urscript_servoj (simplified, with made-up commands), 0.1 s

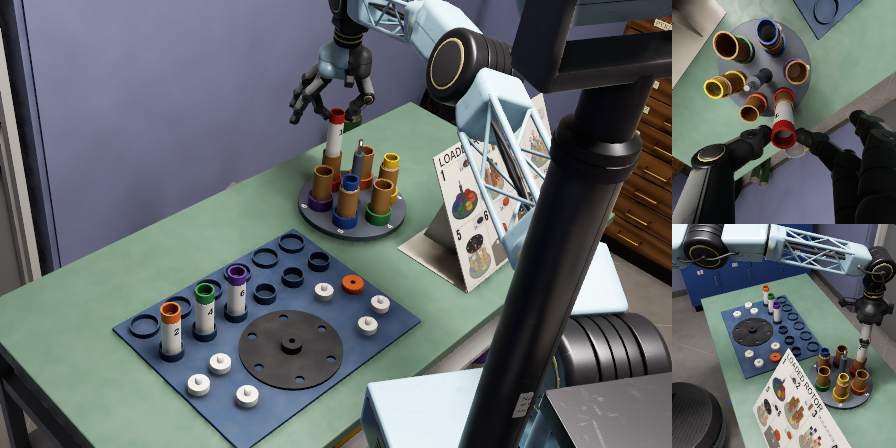R joints 4 70 22 36 -22 72 -68, 1016 40 1084, 7 -1 -100, 21 98 1, 27, tips 0 -27 176, 30 94 176, 0 24 178, -30 95 176. Torso joints 666. Camera -465 525 2007, 74 -26 -62, -25 -96 10
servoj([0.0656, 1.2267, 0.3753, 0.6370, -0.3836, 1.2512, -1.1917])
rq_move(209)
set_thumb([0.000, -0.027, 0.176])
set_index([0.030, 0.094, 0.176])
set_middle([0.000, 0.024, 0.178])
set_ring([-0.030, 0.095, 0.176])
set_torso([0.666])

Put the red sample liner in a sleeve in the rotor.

servoj([0.0655, 1.2459, 0.3706, 0.6470, -0.3854, 1.2218, -1.1892])
rq_move(235)
set_thumb([0.000, -0.014, 0.172])
set_middle([0.000, 0.004, 0.171])
